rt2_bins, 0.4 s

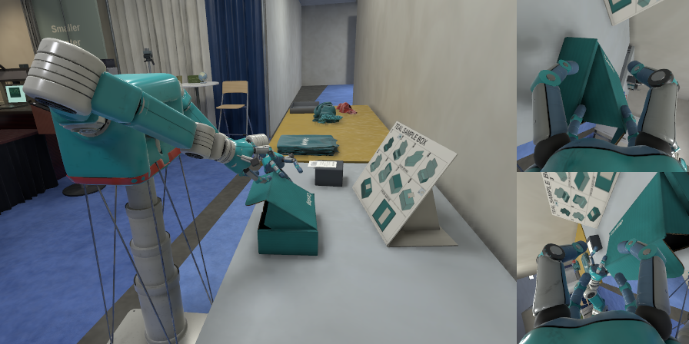R 472 -184 1038, 61 62 -49, -75 25 -62, 60, tips 0 -37 123, 36 0 123, 0 36 123, -36 0 123. L 520 20 917, 58 -70 -42, 74 23 63, 88, tips 0 52 123, 51 0 124, 0 -50 123, -50 0 123. Base. Camera 583 -1006 1319, -15 93 -34, 99 14 -5

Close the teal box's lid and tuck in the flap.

0 98 189 107 120 134 107 126 128 128 128 128 128 128 128 128 128 128 128 128 128 128 128 128 128 128 37 128 128 128 128 128 128 128 127 128 127 128 129 128 128 128
